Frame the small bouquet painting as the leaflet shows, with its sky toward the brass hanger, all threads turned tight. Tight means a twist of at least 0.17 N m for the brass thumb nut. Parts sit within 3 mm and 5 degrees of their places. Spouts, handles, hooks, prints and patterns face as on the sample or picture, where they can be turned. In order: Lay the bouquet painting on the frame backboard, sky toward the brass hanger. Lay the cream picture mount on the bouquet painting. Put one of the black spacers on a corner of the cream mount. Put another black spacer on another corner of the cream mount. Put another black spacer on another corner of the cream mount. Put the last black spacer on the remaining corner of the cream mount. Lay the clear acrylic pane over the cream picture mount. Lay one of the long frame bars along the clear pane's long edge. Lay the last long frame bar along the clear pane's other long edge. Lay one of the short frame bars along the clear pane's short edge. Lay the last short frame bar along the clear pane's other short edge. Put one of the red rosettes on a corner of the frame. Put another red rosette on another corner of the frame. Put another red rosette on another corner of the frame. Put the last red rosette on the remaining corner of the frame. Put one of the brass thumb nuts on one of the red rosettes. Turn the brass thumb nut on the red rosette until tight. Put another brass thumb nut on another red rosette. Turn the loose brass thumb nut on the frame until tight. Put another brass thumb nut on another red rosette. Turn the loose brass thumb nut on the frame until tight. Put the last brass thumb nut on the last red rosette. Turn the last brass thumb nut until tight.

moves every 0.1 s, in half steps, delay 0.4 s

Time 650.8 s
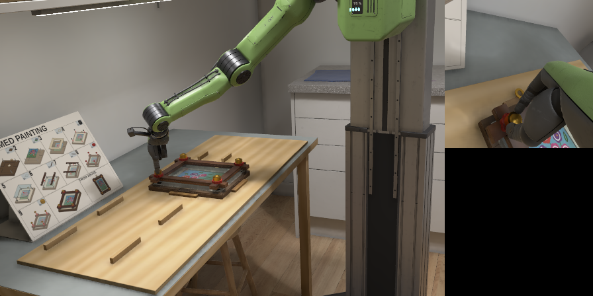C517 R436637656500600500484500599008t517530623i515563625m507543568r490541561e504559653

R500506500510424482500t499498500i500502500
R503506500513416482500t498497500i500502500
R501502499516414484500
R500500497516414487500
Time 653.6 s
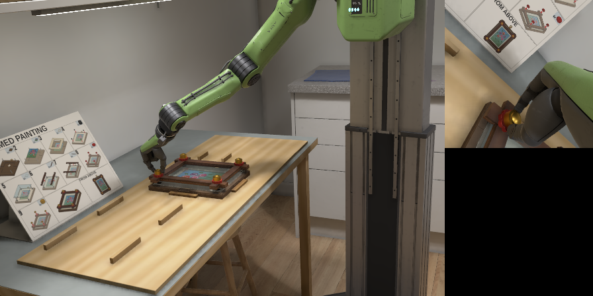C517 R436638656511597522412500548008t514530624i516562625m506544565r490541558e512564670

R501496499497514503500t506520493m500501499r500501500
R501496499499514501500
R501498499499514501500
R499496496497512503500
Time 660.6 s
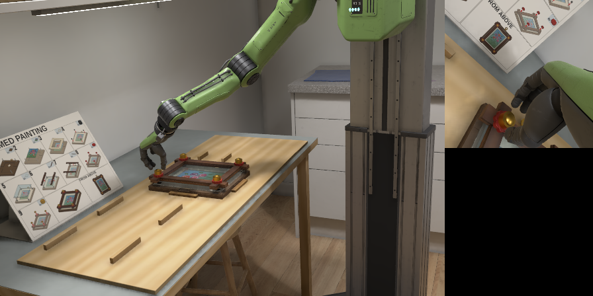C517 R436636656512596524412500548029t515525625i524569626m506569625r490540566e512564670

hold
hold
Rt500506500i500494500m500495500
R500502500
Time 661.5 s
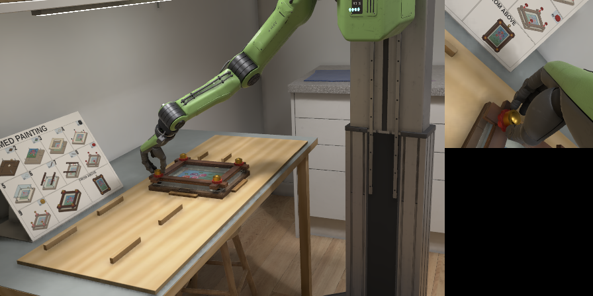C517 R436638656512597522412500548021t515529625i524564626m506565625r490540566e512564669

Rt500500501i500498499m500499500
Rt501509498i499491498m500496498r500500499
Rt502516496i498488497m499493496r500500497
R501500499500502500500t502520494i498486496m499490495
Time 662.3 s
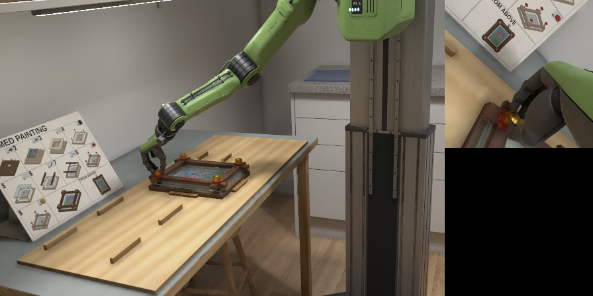C517 R436638656512597522412500548015t515529624i524561626m506558624r490540564e512564669

R503502500494526503500t506520493r500501497
R504502501496526504500t506518494i497486495
R504504501496526504500r500501497
R504504501496528504500t506512497i497488496r500501498
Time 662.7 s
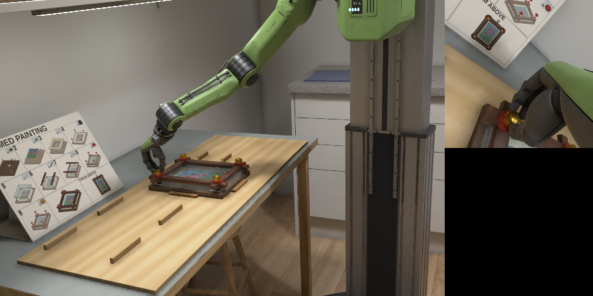C517 R436637656513598516422500563012t511533623i525560626m506558624r490540561e511564666

R507506501496528504500t507510497i497490496m500492496
R507506501497524503500
R507506501499516501500t508512497i497489496m499490496r500501500
Rt508513496i497488496
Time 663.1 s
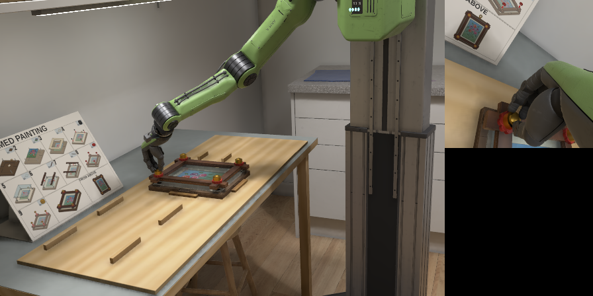C517 R436637656512599511436499577007t509537621i525559626m506559625r490542557e509563662

hold
hold
R506506500499510501500t508513495i496487494r500500499
R506506500497520503500
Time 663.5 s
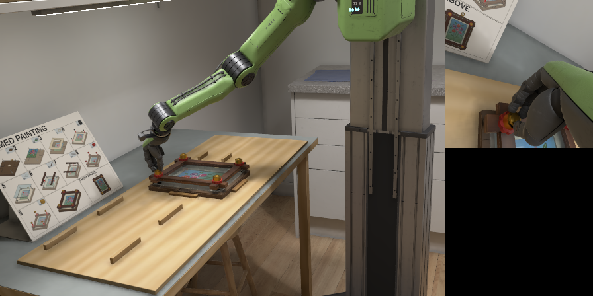C517 R436637656511599508445499583007t509537621i525559626m506559625r490543557e508562660

R506506500497522506500
R506506500497522506500
R506506500497524506500
R506506500497524506500
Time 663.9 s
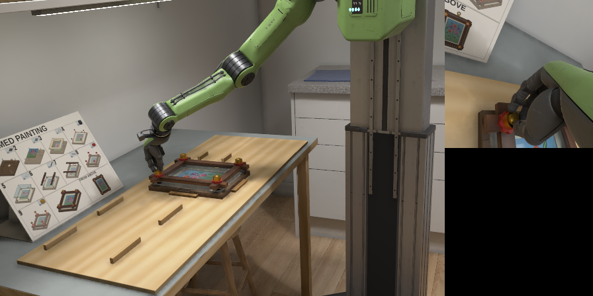C517 R436637656510599506451499587006t509537621i525559625m505558624r490543556e507562659

R506506500497524506500t509514495i497489496
R506508497497524506500
R506508497497522506500
R506508497497520506500
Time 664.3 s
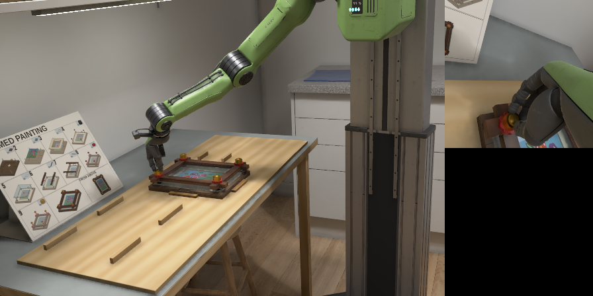C517 R436637656506600503466499594004t508537621i524556624m505557624r490543556e506561657

R506508497499520507500
R504508496499520507500
R503508497499512504500
hold
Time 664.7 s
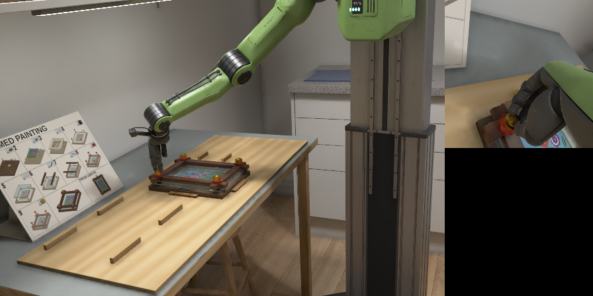C517 R436637656501600501481499598003t507537621i524555624m505556624r490543556e505560654

hold
R500508497499502499500t510512496i498492497m500493496
Rt509506499i499498499m500498498r500499502
Rt508494502i500508501m501507500r500499505
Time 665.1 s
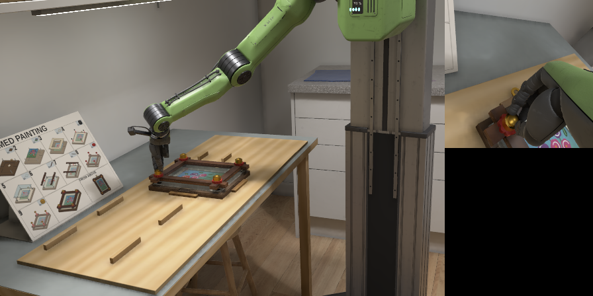C517 R436637656497600501490499600003t507538621i524555624m505556624r490543556e505560654

Rt507486503i501515501m501514501r500498509
Rt508483504i501516502m501515502r500498508
Rt508482504i500515502m500509502r500499505
Rt509480504i499505501r500500502
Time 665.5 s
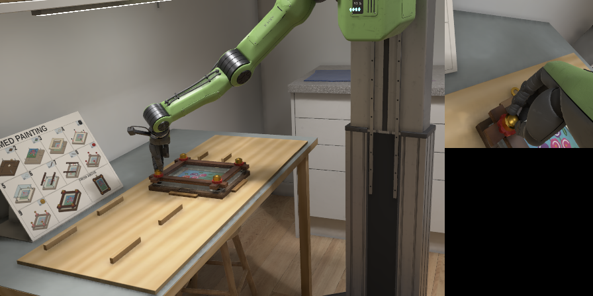C517 R437637656497600501491499600003t507538621i524556624m505557623r490542558e505560653

Rt510479504i499500500r500500501
Rt507484503
Rt499501500
Rt496507499
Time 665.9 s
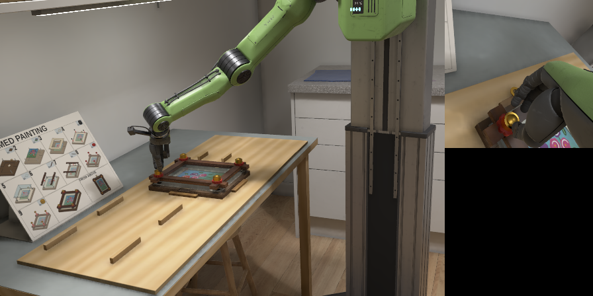C517 R437637656497600500491499600028t513529623i524573626m506571626r490540565e504559653

hold
hold
Rt499502500
hold
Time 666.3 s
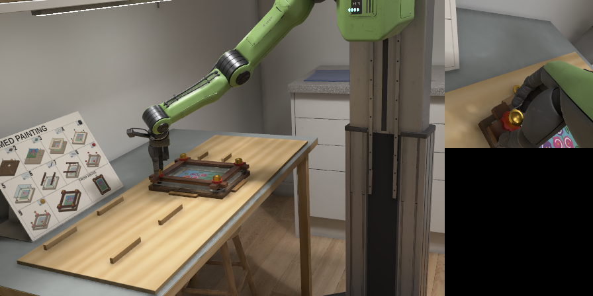C517 R436638656497600500491499600038t517518625i524571625m506571626r490540566e504560652

hold
hold
hold
hold
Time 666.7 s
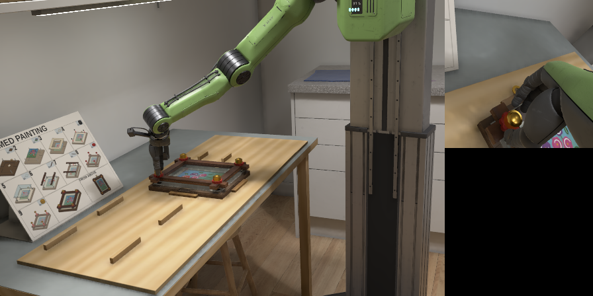C517 R436638656497600500491499600034t515523624i524571625m506571626r490540566e505560653

R500500500500498497500
R500500500500494494500
R499500499500486494500
R499500499501478493500
R499500499503464489500
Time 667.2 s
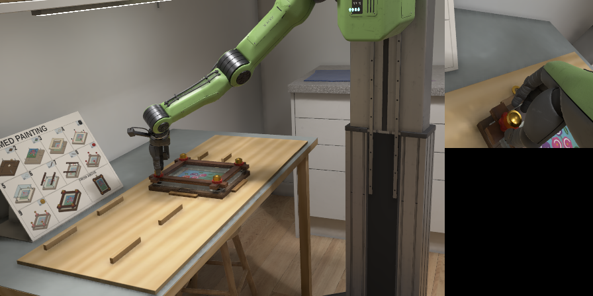C517 R436638656498600500491499600033t515523624i524571625m506571626r490540566e504559652

R497502500504454484500
R499502499506450486500
R497502497506448489500
R499502496507448490500
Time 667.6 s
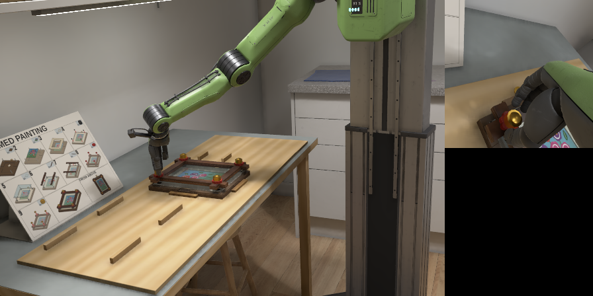C517 R436638656503600501478499598033t515523624i524571625m506571626r490540566e505560655

R500500497506452492500
R500500497504470496500
hold
hold
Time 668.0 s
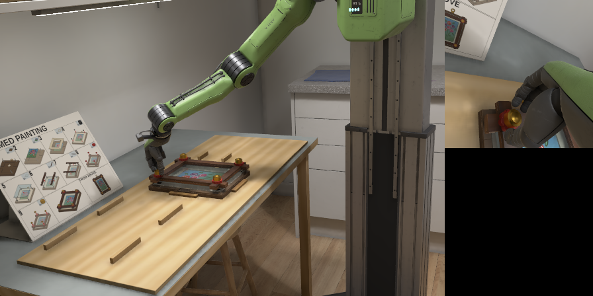C517 R436638656511599508443500582033t515523624i524571625m506571626r490540566e509563662

R500500500500500500500t500504500i500496500m500495500
R500500500t500505500i500495500m500494500
Rt500505500i500495500m500494500
Rt500505500i500495500m500494500
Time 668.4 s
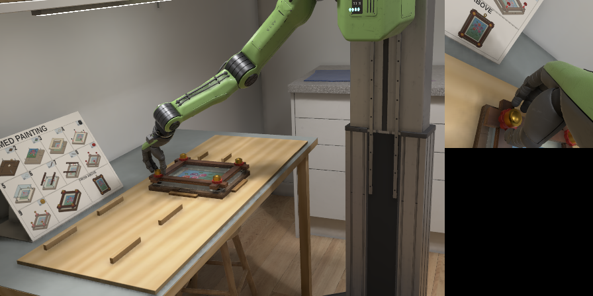C517 R436638656512598513429500570033t515523624i524571625m506571626r490540566e510564664

Rt500504500i500495500m500494500
Rt499500500i500495500m500494500
Rt500499500i500499500m500494500
Rt501509497i499496498m500495497r500500499
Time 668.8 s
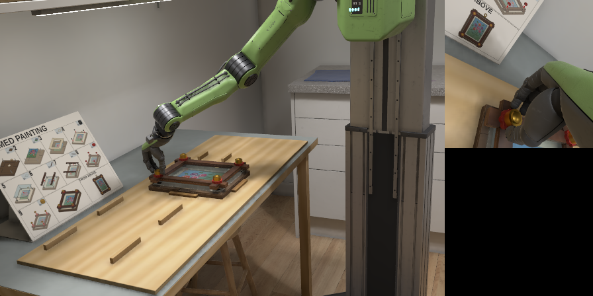C517 R436638656512598513429500570023t515528625i524566625m506565626r490540566e510564664

Rt502520494i499492497m500493495r500500497
Rt503527491i498489496m500490494
Rr500500497
Rt503524492m499489495r500500497
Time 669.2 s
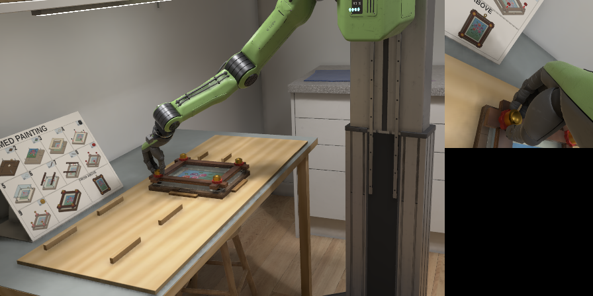C517 R436638656512598513429500570019t515527625i524563626m506560627r490540566e510564664

Rt503523492i498488497
Rr500500497
hold
Ri498488496r500501497
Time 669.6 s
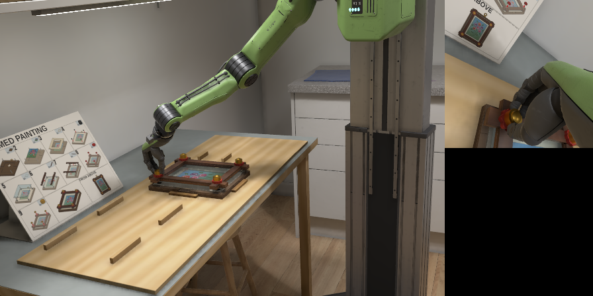C517 R436638656512598513429500570016t515531624i524562625m507560625r490540563e510564664

hold
hold
R500500500499510501500t504523491r500501498
R500500500497520503500
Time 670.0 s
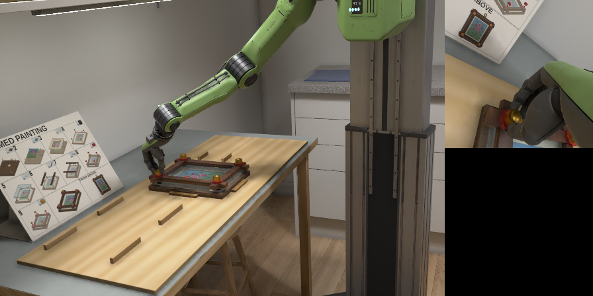C517 R436638656512598513429500570016t514531624i523562626m506560625r490541558e510564664

R501500501497524503500
R501498501496524504500
R501498501497524506500
R501498501496524504500t508524492r500501500
R501498501497524503500
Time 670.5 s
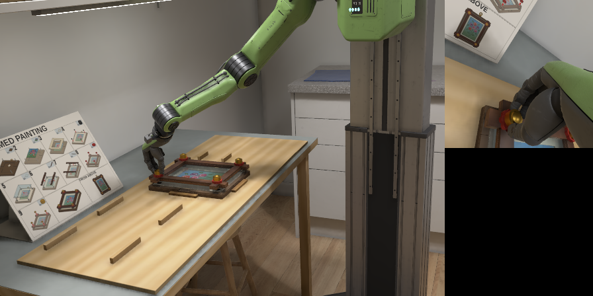C517 R436638656512599510436500577016t513531624i523562625m506560625r490542556e509563662

R501498501497524506500
R500500500497524506500
R500498500497524506500
R501498501497524506500t511524492i498489496
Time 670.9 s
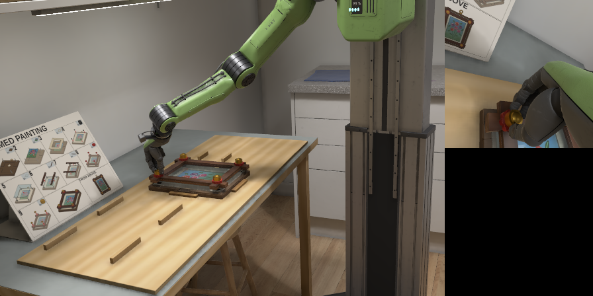C517 R436638656510599506450500587015t512530624i523561625m506560625r490543556e507562659

R501500501499524507500
R501498501499524507500t513524491m500490496
R501498501499524507500
R501500501497524508500
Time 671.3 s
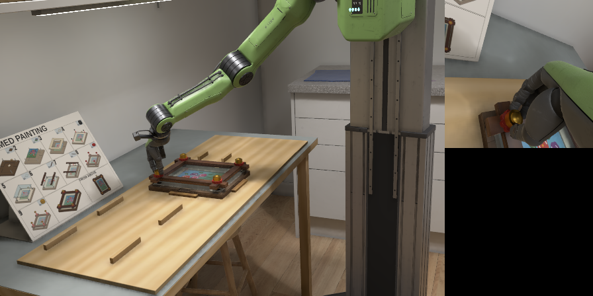C517 R436638656506600503466500594015t510531624i524561625m506559625r490543556e506561656

R501500501497522508500
R501500501500514506500
R501500501
R501500501500502500500
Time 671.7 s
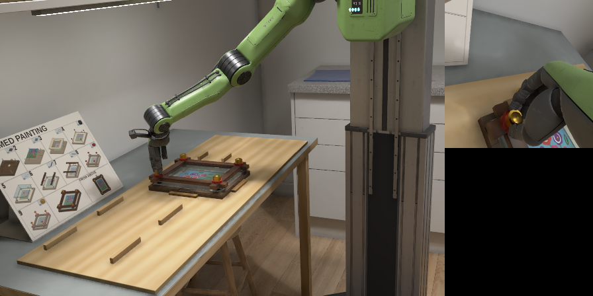C517 R436638656501600500482500598015t514531624i524561625m506560625r490543556e505560653

hold
Rt507518494i498492497m500492496
Rt502506499i499497499m500497499
Rt500499500i500501500m500501500
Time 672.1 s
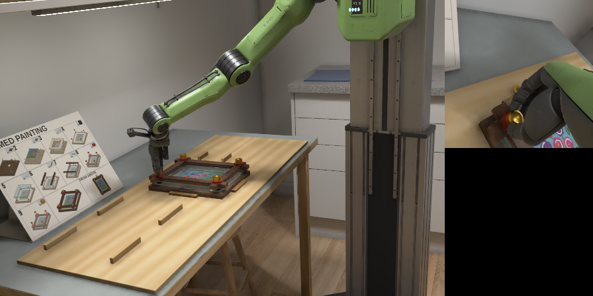C517 R436638656498600500490500600015t514531624i525561625m506560625r490543556e504559652

Rt500498500i500502500m500502500
Rt501497500i500503500m500504500
Rt501497500i500504500m500505500
Rt501493500i499508500m500508500r500498504
Rt501495500m500507500r500497506
Rt500498500i499504500r500497507
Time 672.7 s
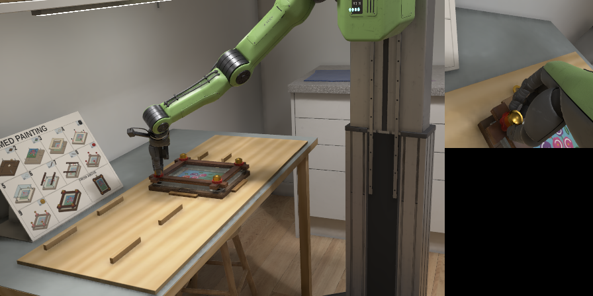C517 R436638656498600500491500600021t514527624i525563625m506562625r490543556e504559652

Rr500499506
Rt500501500
R500500500501498499500
R500500500500494497500r500500501
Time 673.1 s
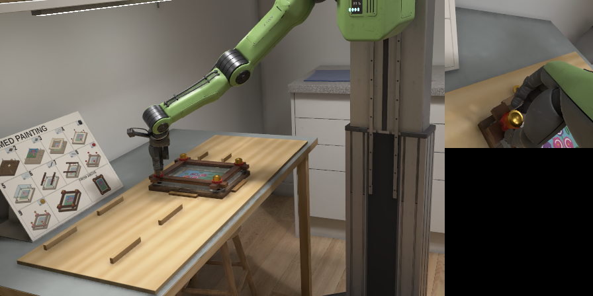C517 R436638656498600500491500600034t515522624i524571625m506571625r490540562e504559652

R497498500501484493500
R497498500503472489500
R499500499503456486500
R499500499506442483500
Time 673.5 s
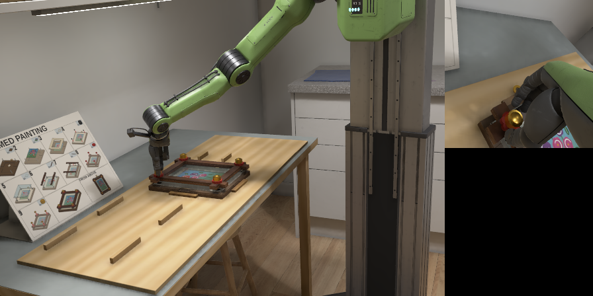C517 R436638656499600500489500599033t515523624i524571625m506571625r490540565e504559652

R499500499507436484500
R499500499507438487500
R500500497504462493500
R500500497501486499500
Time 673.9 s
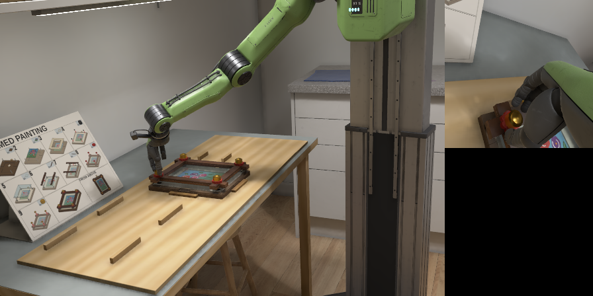C517 R436638656509600504459500591033t515523624i524571625m506571625r490540566e506561657

R499500499500498500500
hold
R500500500t500504500i500496500m500496500
Rt500505500i500495500m500495500
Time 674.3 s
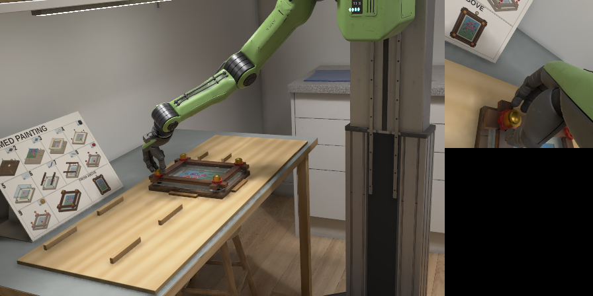C517 R436638656512599511434500575033t515523624i524571625m506571625r490540566e509563663

Rt500505500i500495500
Rt500504500i500495500m500495500
Rt500504500i500495500m500495500
Rt500499500i500495500m500495500
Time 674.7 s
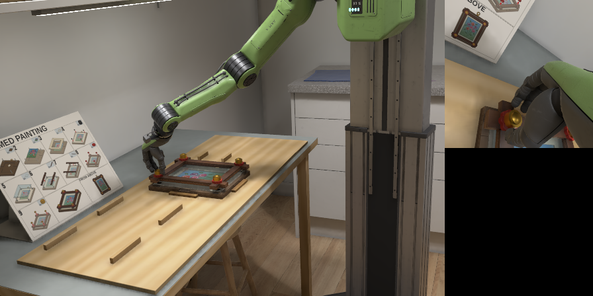C517 R436638656512599511434500575027t515526624i524568625m506568625r490540566e509563663

Ri500497500m500495500
Ri500500499m500495500
Rm500495500
Rt501505499i499497499m500498499
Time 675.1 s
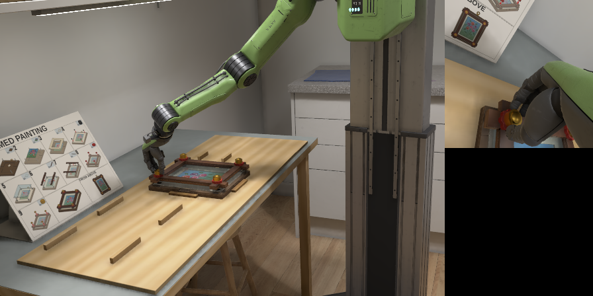C517 R436638656512599511434500575020t515528625i524563626m506562625r490540566e509563663

Rt501514497i499492499m500495497r500501498
Rt501515496i499491498r500500497
Rt501516496i499491498m500493497
Rt502516495i498491497m500493496r500500497
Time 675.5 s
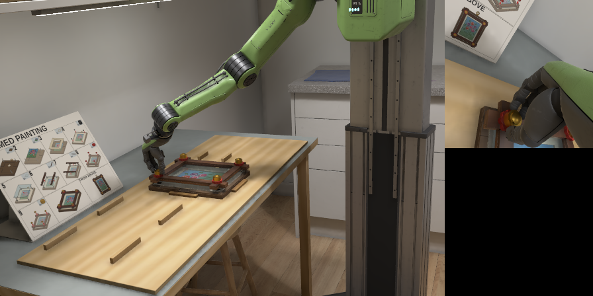C517 R436638656512599511434500575019t515527624i524563625m506559626r490540566e509563663

Rr500500497
hold
Rm499493497r500500497
hold
hold
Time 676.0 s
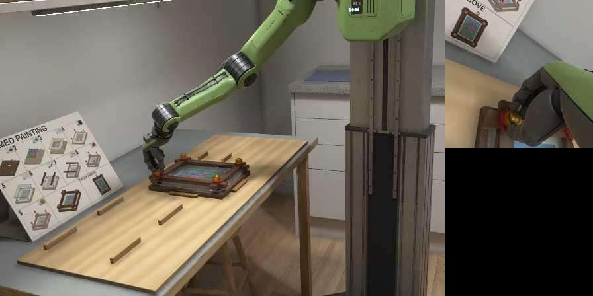C517 R436638656512599511434500575016t515529624i524561626m506559625r490540562e509563663

R500498500499510501500i499490497m500493497r500501498
R500498500497520503500
R500500500496526504500
R501498499497526506500i498491497r500501499
R501498499497524506500t505517495
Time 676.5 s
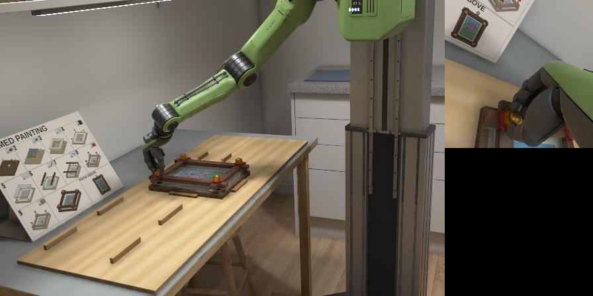C517 R436638656512599511434500576016t514529624i524561625m506559625r490540558e509563662

R501500499497524506500t506520494i497490496m500491496r500501499
R503498500497524506500t507522493i497489496m499490496r500501499
R503498500497524506500t509523492m499489495
R501498499497524506500
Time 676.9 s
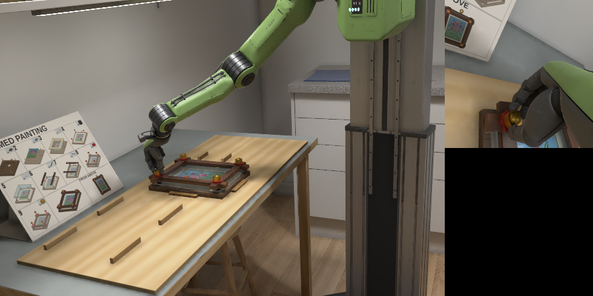C517 R436638656510599506449500586016t512529624i524560625m506559625r490542557e507562659

R501498501497526506500i498488495
R501498501499526507500
R500498500497524508500t513522492m500491496
R500498500497524508500
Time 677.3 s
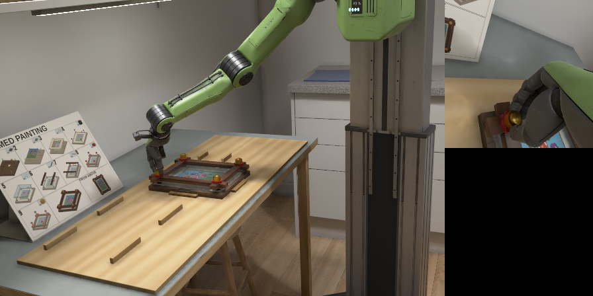C517 R436638656506600503465500594014t510530623i524560625m505558625r490543556e506561656

R500498500497522508500
R500498500500514506500t515522492i496487495
hold
Rt516522492
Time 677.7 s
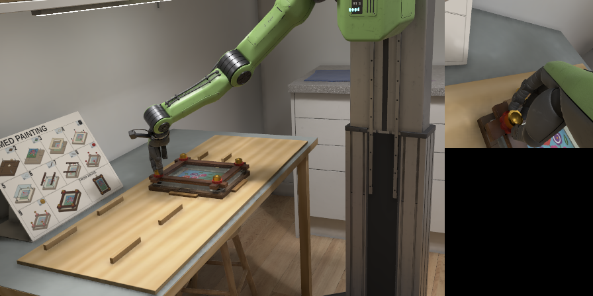C517 R436638656501600500482500598013t509531623i525559625m505558624r490543556e504559653

hold
Rt513517495i497489496m500493497
Rt504506499i499496499m500498499
Rt499499500i500501500m500501500
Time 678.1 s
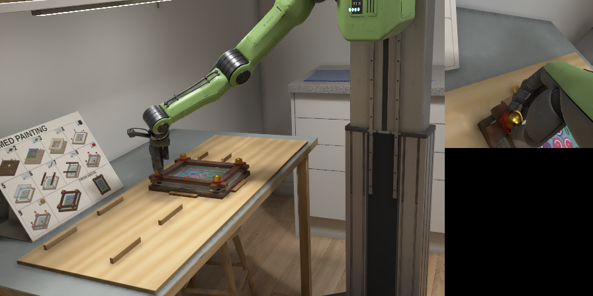C517 R436638656498600500490500600013t509531623i525560625m505558625r490543556e504559652

Rt500498500i500502500m500502500
Rt501497500i500504500m500503500
Rt501497500i500504500m500504500
Rt504492500i500509500m500512500r500498504
Rt505494500i499507500m501510500r500497506
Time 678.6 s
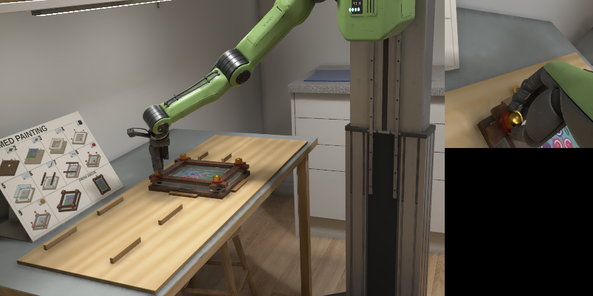C517 R436638656498600500490500600016t507529623i525561625m505559625r490543556e504559652

Rt505497501r500498508
Ri499502500
R500498500t502501501r500500504
R499484499503502500500
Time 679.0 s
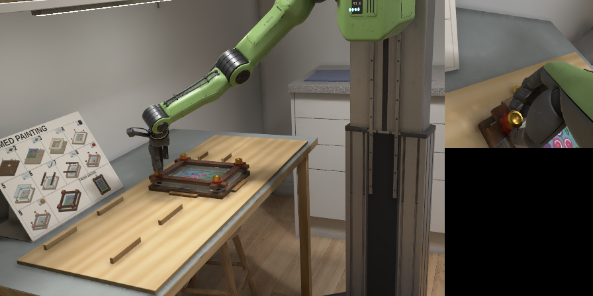C517 R436638656498600500491500600029t510523623i525568625m505567625r490542557e504559652

R499470499506502500500r500500502
R501466499506502500500
R504470499506500500500
R503480500
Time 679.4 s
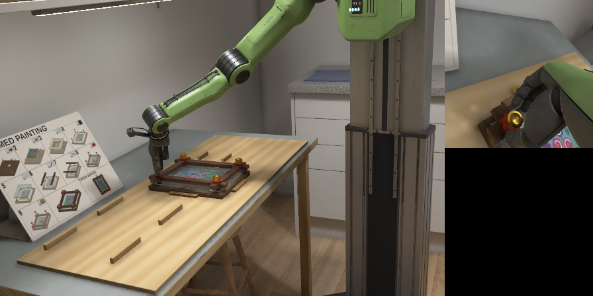C517 R436638656498600500491500600035t514522624i524571625m506571625r490540565e504559652

R500492500501500499500
hold
hold
R503498494500492500500
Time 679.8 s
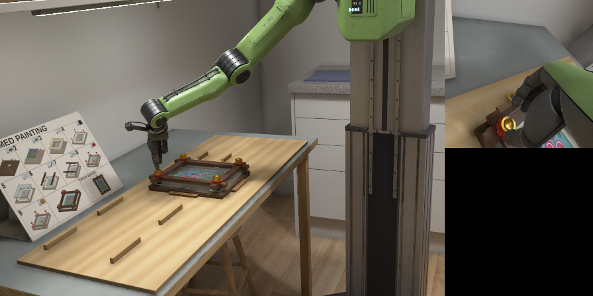C517 R436631656498600504491496600034t514522625i524571625m506571625r490540566e505559656

R507496487501484499500
R513492482501476496500
R516490476501472496500
R521490476501470496500
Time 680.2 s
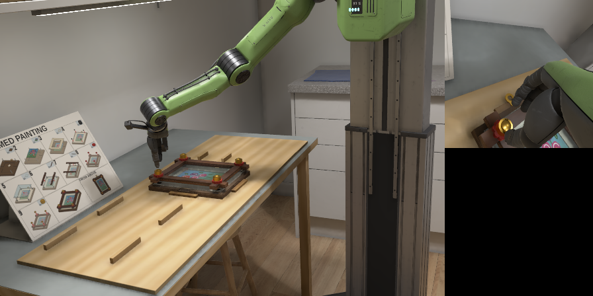C517 R436631656498600504491495599034t514522625i524571625m506571625r490540566e505560656

R524492476501470496500
R521492482501476496500
R517494486501484496500
R508496491500492497500
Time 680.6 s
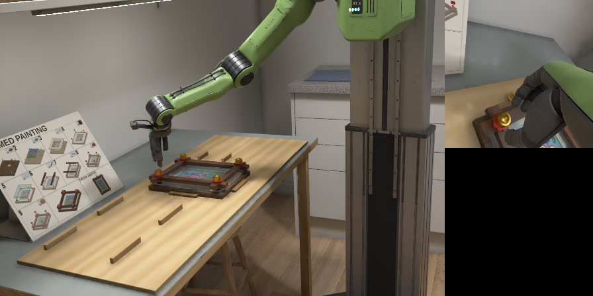C517 R439629652500600505473495596034t514522625i524571625m506571625r490540566e509563662

hold
hold
hold
R501500499 B499500495
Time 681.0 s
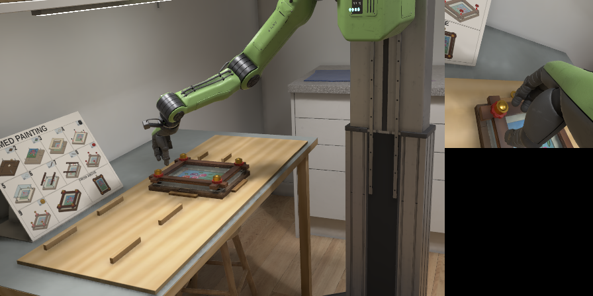C517 R443627648502600507458495590034t514522625i524571625m506571625r490540566e512565666

B496500482
R501500501 B492500463
B489501448
R502500507 B487501440
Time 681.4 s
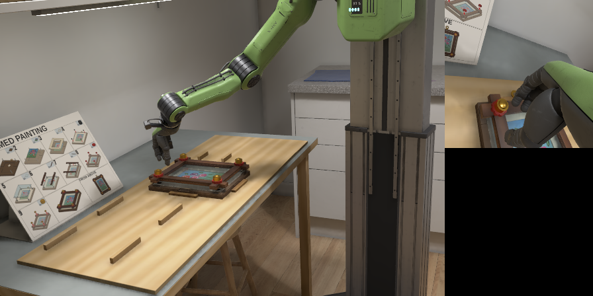C517 R443627648502600507458495590034t514522625i524571625m506571625r490540566e512565666

B488501442
B490500452
B493500468
B497500486
